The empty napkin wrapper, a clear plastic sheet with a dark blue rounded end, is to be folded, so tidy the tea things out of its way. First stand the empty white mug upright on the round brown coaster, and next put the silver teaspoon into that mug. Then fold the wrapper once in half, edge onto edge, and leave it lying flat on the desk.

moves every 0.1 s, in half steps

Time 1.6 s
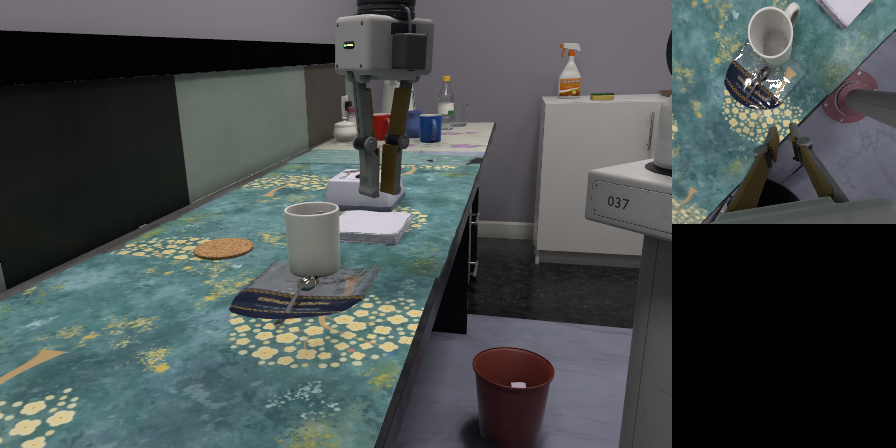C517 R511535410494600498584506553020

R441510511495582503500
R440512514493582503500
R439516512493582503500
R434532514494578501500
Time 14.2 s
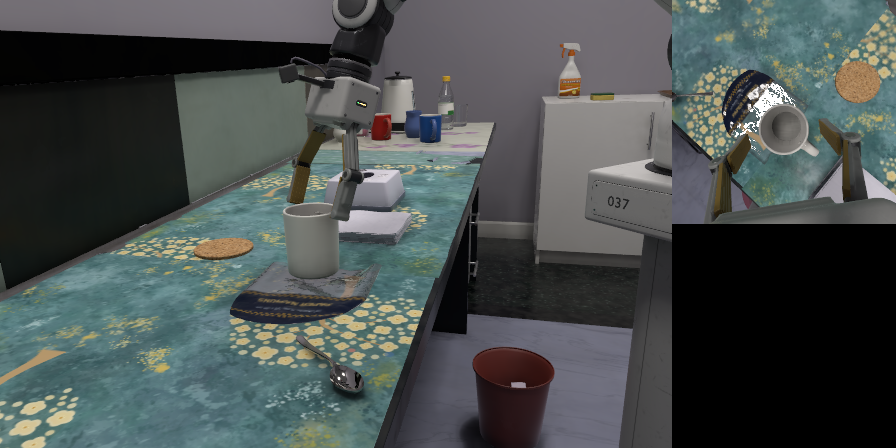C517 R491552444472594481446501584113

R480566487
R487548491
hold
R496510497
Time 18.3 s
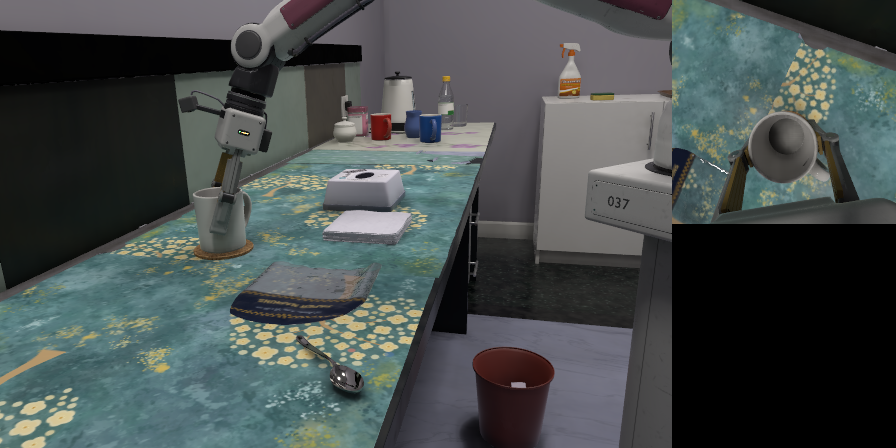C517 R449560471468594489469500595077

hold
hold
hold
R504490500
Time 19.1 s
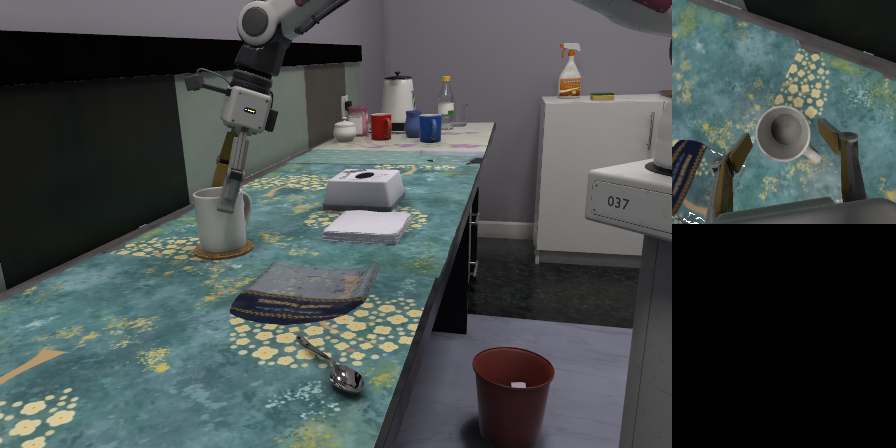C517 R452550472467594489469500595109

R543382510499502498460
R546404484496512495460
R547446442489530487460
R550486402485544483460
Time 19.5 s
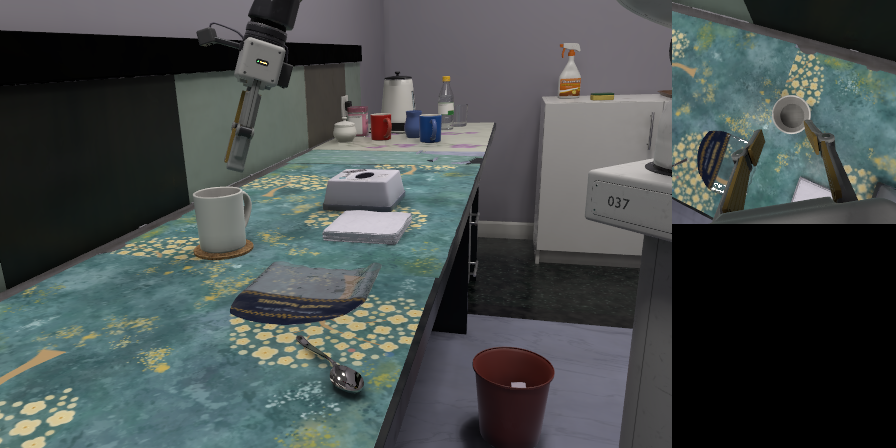C517 R460535468469595489479505598069

R549508381481554480460
R548516379481556480460
R547520377481556480460
R547520377481556480461
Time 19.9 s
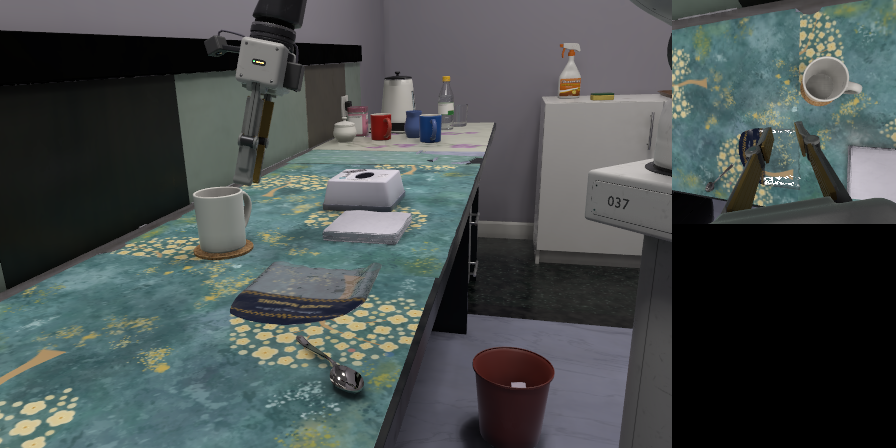C517 R468538447476596488514516598028

R546518375481556480500
R547518377483554479500
R547518377483554479500
R547518377485554478500
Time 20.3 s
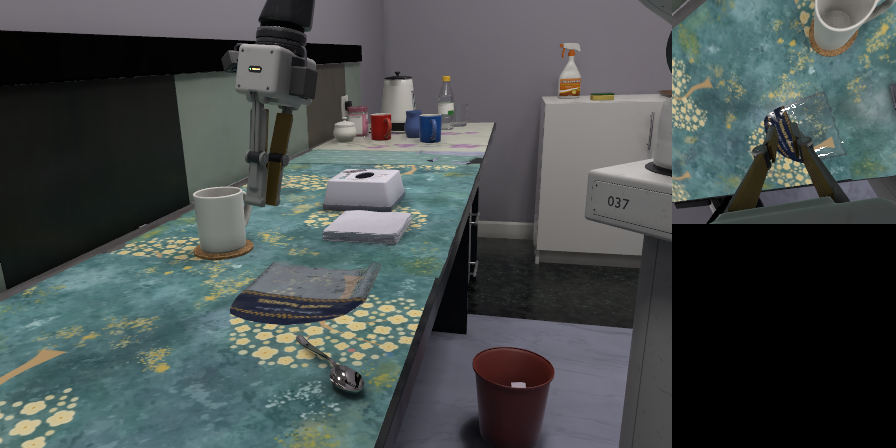C517 R476541425483597485547521586023

R547518377486554480500
R547520377488554479500
R547522377490552478500
R545528378490550478500
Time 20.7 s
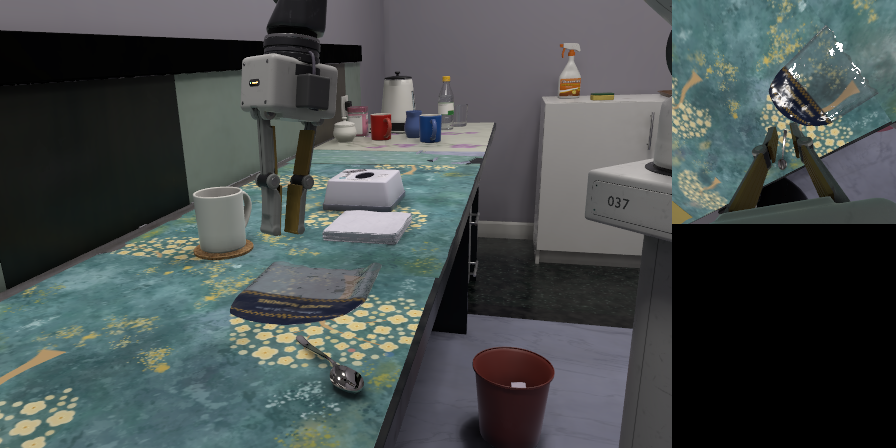C517 R484545403490598483574519565023

R543538382491546478500
R539552392494538478500
R534568406498528479500
R527568427500516482500
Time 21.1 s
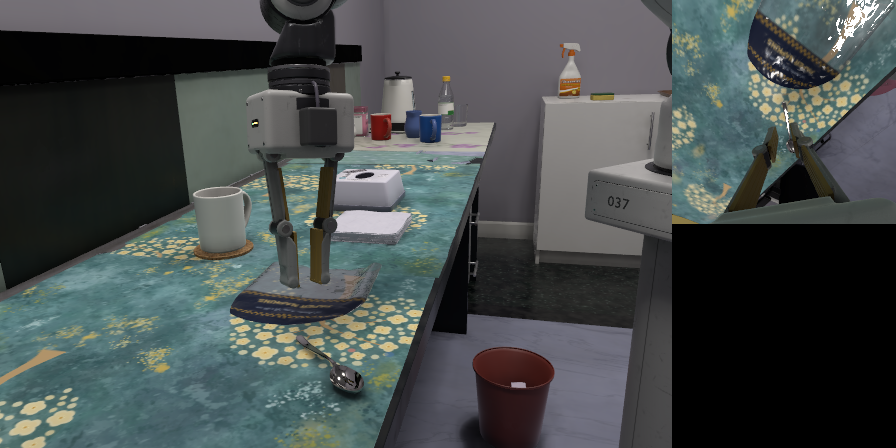C517 R491554385499598482588510547023

R518558449501508488500
R508538471501502493500
R503518488
hold
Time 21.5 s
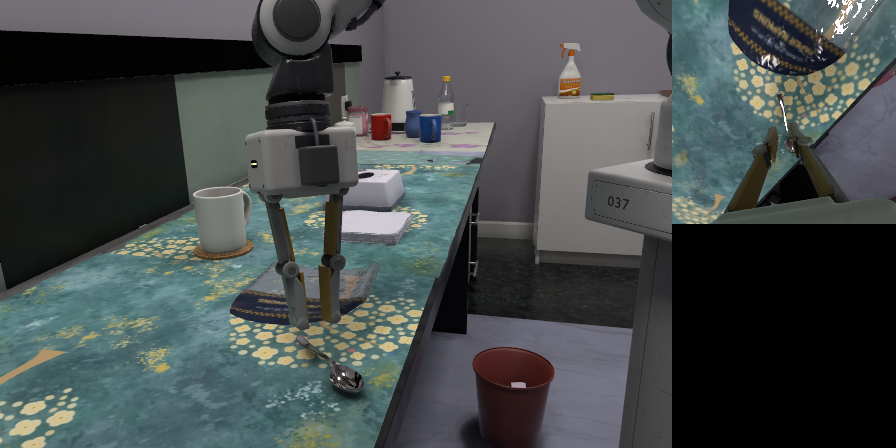C517 R493560380503598483589505545023

R500500500
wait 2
R500522500501500497500
R499542503502500495500
R499558503
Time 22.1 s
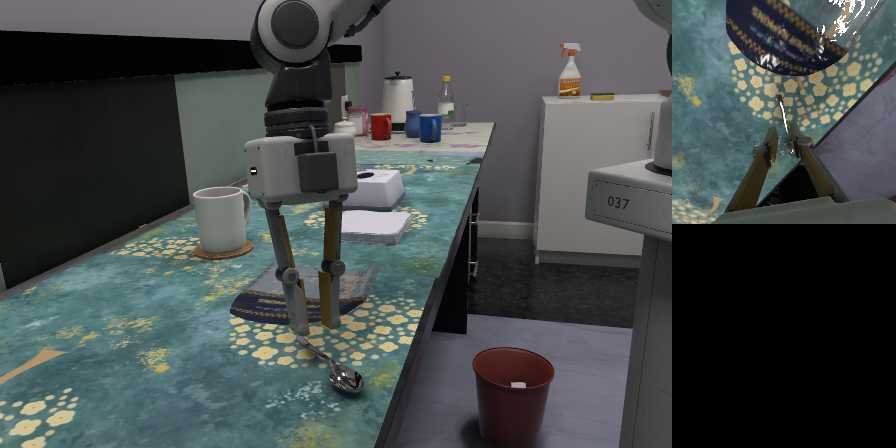C517 R493563380505598483589504545023

R499552503503500496500
R500534500
R500516500
hold
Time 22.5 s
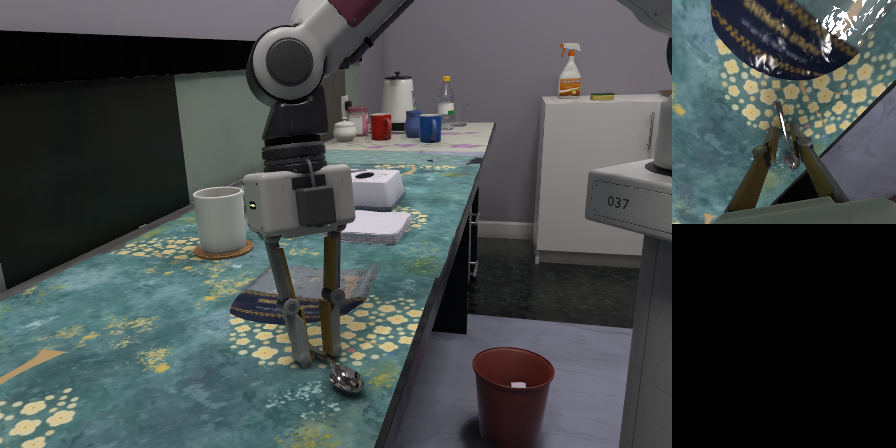C517 R492570380506598484589502545022

R500500500500500500478
hold
hold
hold
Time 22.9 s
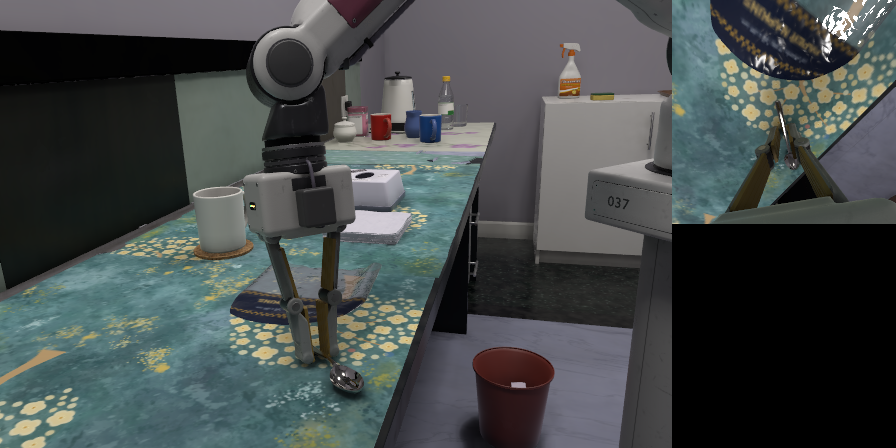C517 R492570380506599484589502545007

hold
hold
hold
hold
R500480500499500503500
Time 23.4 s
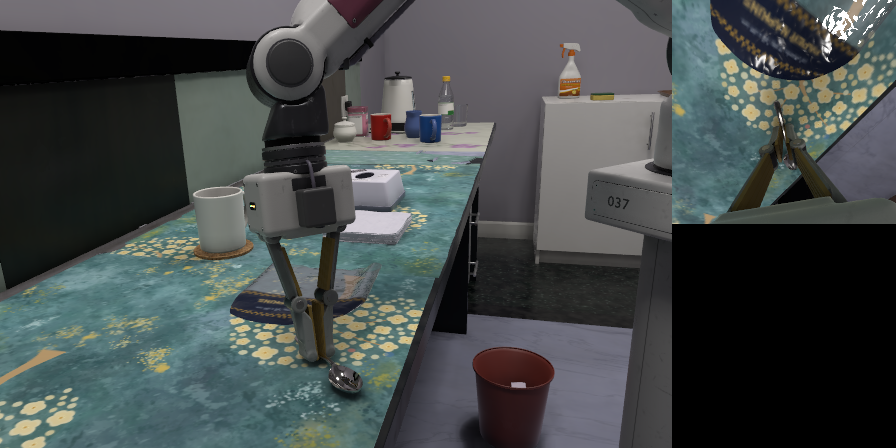C517 R492570380506599484589502545006

R499456503498500505500
R491424513501498511500
R484404530505496515500
R472402556514492520500
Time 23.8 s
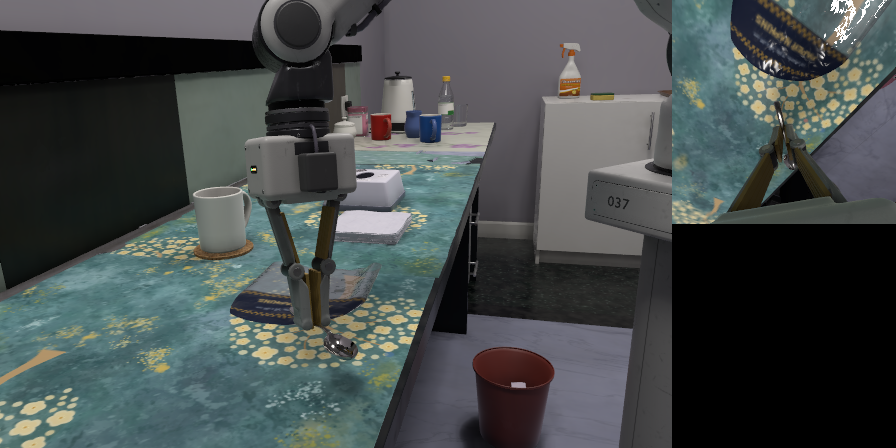C517 R491560382501599484589507546006

R461410579522488523500
R450430598530486525500
R443442607535486527500
R441452613538486528500
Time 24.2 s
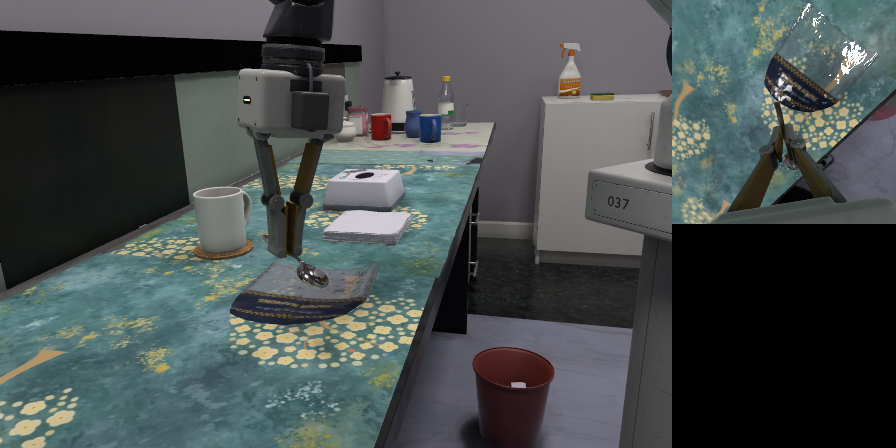C517 R484546398487599499583512554006

R439454614541486529500
R440452616541484529500
R440454616541484529500
R440452616538484528500
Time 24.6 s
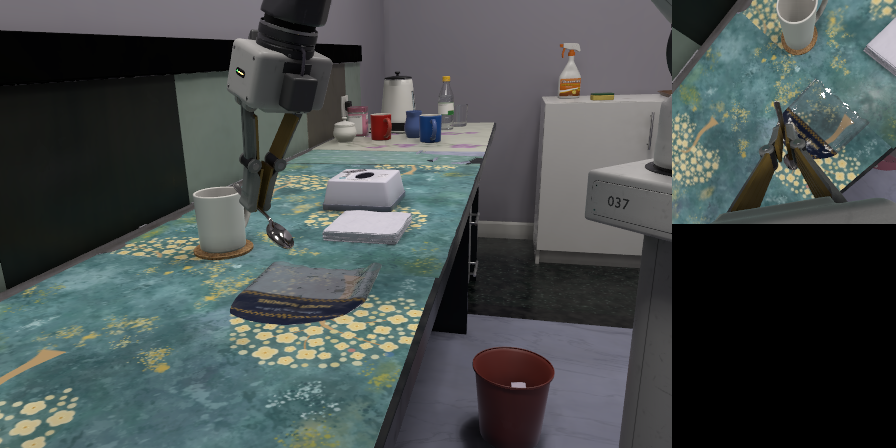C517 R474538418470593519576511564006

R439454614538484528500
R439452614539486530500
R439452614541486529500
R439454614538486528500
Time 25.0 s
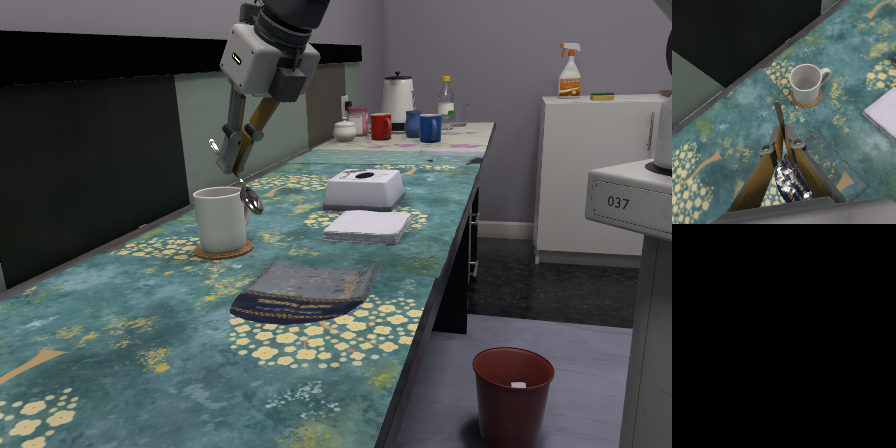C517 R465531435455583534569509572006

R439458614537484526500
R440468616534486524500
R439480616528488522500
R441500613521492516500
